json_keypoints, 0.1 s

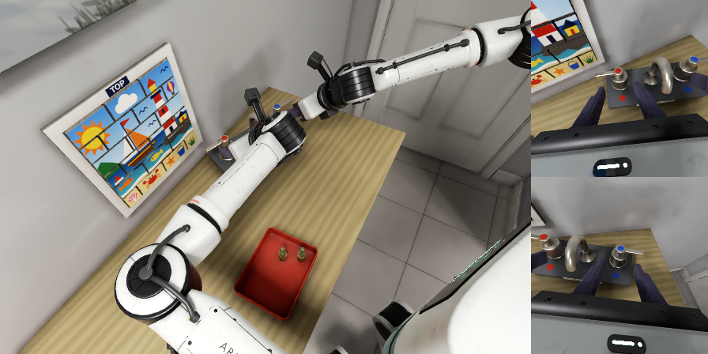R 674 -89 118, 71 8 -70, 11 -99 0, 62. L 649 102 119, 71 8 -70, 11 -99 0, 62. Base. Camera 174 281 660, 52 -28 -81, -54 -84 -6
{"right": {"points": [588.9, -99.2, 203.0, 668.8, -48.6, 118.5, 678.3, -130.2, 118.5]}, "left": {"points": [564.7, 92.0, 203.6, 654.0, 60.7, 119.2, 644.7, 142.3, 119.0]}, "base": [0.0, 0.0, 0.000]}

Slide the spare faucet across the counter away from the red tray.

{"right": {"points": [553.3, -109.4, 242.6, 632.6, -60.2, 157.4, 641.7, -138.8, 157.3]}, "left": {"points": [528.4, 98.2, 243.7, 617.0, 68.7, 158.6, 607.9, 147.3, 158.7]}, "base": [-0.3, 0.1, 0.000]}
